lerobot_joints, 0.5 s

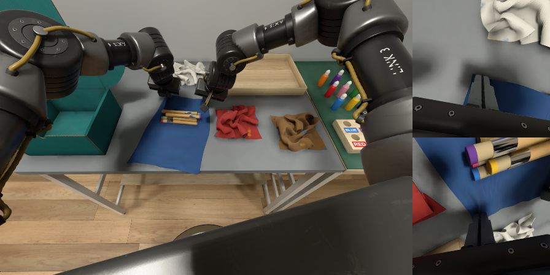R joints 105 20 -124 99 -46 -18 7, 640 -143 23, 49 11 -86, 28 92 28, 2. L joints 100 -9 -126 58 -52 3 -39, 708 1 22, 44 -3 -90, -35 -92 -14, 2. Torso joints 629. Base. Head -14 55. Camera 121 -17 514, 56 -14 -82, -24 -97 0
{"right_j1.pos": 104.7, "right_j2.pos": 19.8, "right_j3.pos": -124.4, "right_j4.pos": 98.5, "right_j5.pos": -45.8, "right_j6.pos": -18.0, "right_j7.pos": 7.1, "right_grip.pos": 2, "left_j1.pos": 99.8, "left_j2.pos": -9.1, "left_j3.pos": -125.8, "left_j4.pos": 57.9, "left_j5.pos": -52.0, "left_j6.pos": 3.1, "left_j7.pos": -39.4, "left_grip.pos": 2, "t1.pos": 628.7, "forward.pos": 0.0, "left.pos": 0.0, "turn_left.pos": 0.0, "pan.pos": -13.9, "tilt.pos": 55.1}

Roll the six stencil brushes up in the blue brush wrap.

{"right_j1.pos": 104.1, "right_j2.pos": 20.2, "right_j3.pos": -124.7, "right_j4.pos": 95.8, "right_j5.pos": -44.8, "right_j6.pos": -17.7, "right_j7.pos": 4.8, "right_grip.pos": 3, "left_j1.pos": 97.0, "left_j2.pos": -11.1, "left_j3.pos": -123.4, "left_j4.pos": 49.6, "left_j5.pos": -53.0, "left_j6.pos": 3.2, "left_j7.pos": -45.5, "left_grip.pos": 3, "t1.pos": 629.5, "forward.pos": 0.0, "left.pos": 0.0, "turn_left.pos": 0.0, "pan.pos": -13.9, "tilt.pos": 55.1}
